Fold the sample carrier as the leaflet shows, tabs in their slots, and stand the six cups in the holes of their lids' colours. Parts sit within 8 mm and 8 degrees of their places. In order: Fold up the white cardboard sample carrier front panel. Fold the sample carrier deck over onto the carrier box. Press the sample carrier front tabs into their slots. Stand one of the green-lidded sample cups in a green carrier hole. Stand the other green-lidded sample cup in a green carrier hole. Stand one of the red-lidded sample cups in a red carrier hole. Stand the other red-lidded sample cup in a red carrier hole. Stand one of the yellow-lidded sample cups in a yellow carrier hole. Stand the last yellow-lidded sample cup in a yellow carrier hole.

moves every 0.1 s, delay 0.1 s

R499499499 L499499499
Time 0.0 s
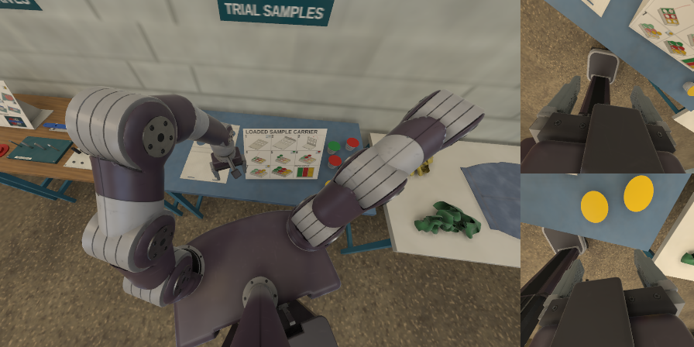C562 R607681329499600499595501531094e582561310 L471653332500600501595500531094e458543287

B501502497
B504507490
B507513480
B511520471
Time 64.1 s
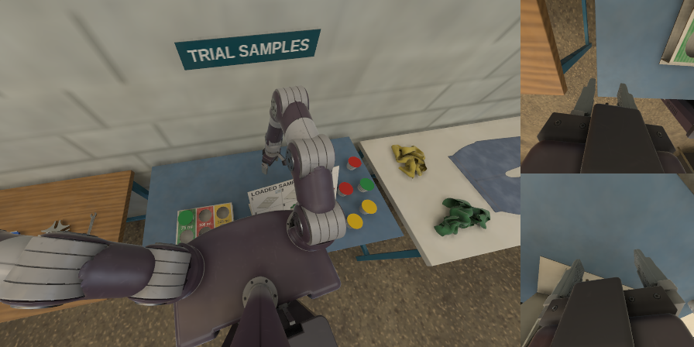C562 R519706372499600500558501582094e524583347 L365703254500600500600500505042e381578252

R555499516
R555499516
R555499516
R555499517
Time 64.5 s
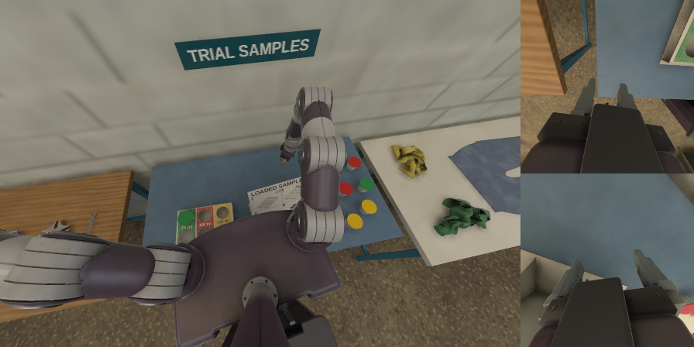C562 R538706379499600500558501582094e536585349 L365703254500600500600500505042e381578252

R555500516
R555499517
R555499516
R555499515
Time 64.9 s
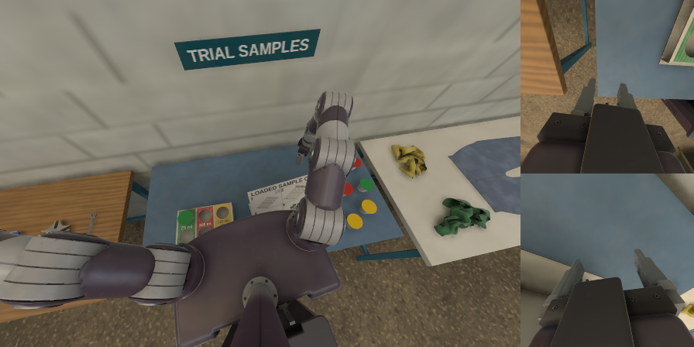C562 R564706387499600500558501582094e555590349 L365703254500600500600500505042e380578252

R555499511
R556499505500499498500
R556499497
R555499490501500499500
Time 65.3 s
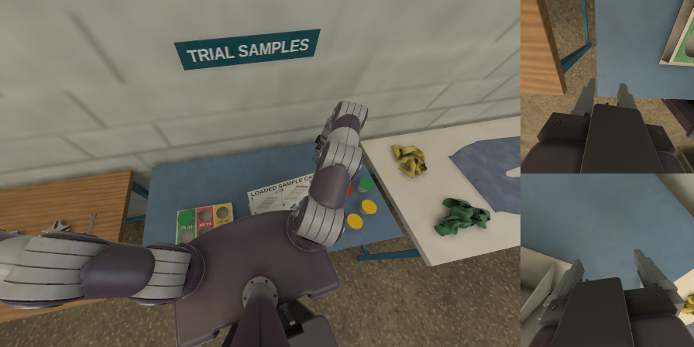C562 R587706390500600499557501582094e568597347 L365703253500600500600500505042e380578251

R553499481
R550499474
R547499469
R544499466
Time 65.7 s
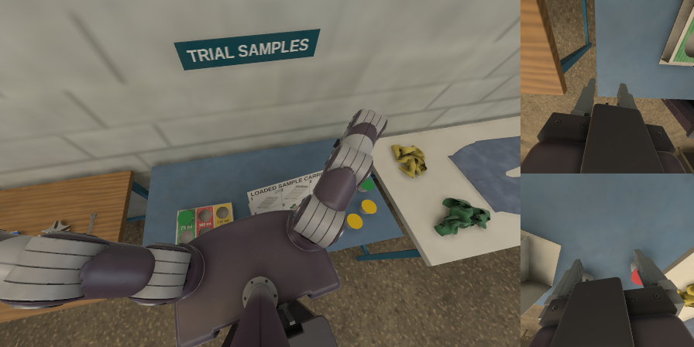C562 R608706381499600500557500582094e581599340 L365703254500600500600500505042e380578252

R543499464
R543499464
R544499464
R543499464
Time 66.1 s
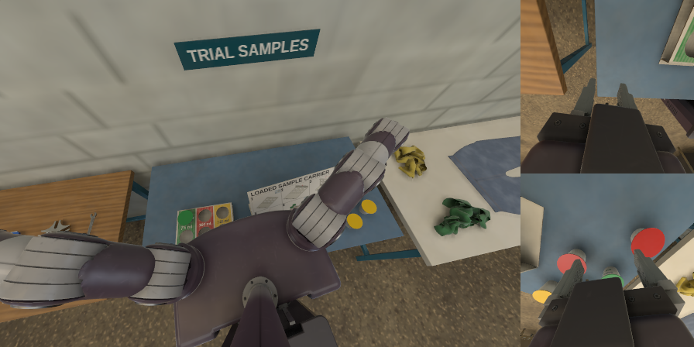C562 R627706366499600501557500582094e592600331 L365703254500600500600500505042e380578252

R541499464
R538499468
R523499480
hold
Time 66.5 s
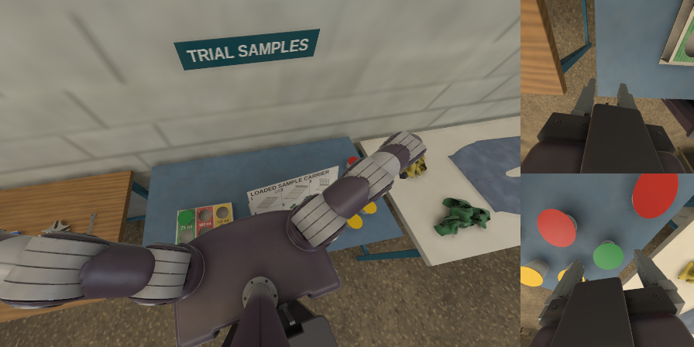C562 R642705354499600501557500582094e600603323 L364703254500600500600500505042e380578252

R500500499
hold
R501499499
R509499492
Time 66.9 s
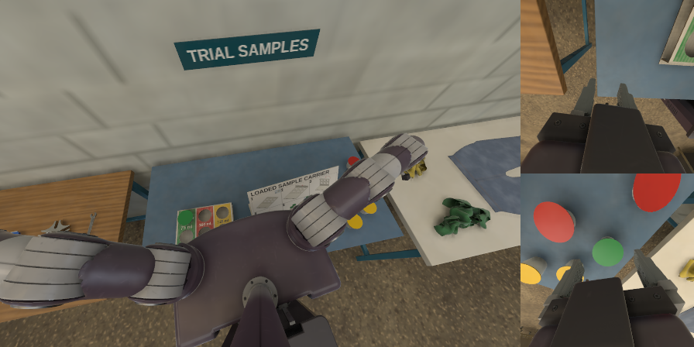C562 R643706353500600500557500582094e600603322 L365703254500600500600500505042e380578252

R516499485
R513499488
hold
hold
